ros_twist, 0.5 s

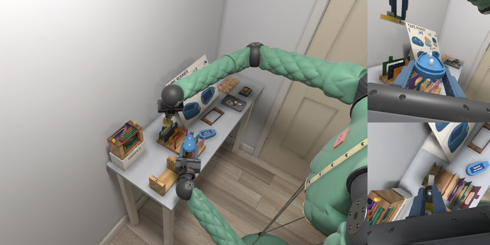R 797 -121 270, 30 -37 -88, -80 -60 -1, 15. L 645 -52 172, 41 -91 5, -91 -41 0, 56. Camera 373 588 1048, 30 -63 -71, -88 -48 4

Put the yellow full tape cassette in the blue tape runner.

right_twist: {linear: {x: -0.201, y: 0.055, z: -0.034}, angular: {x: 0.00, y: 0.01, z: 0.15}}
right_gripper: {position: 0.000}
left_twist: {linear: {x: 0.000, y: 0.000, z: 0.000}, angular: {x: 0.00, y: 0.00, z: 0.00}}
left_gripper: {position: 0.046}
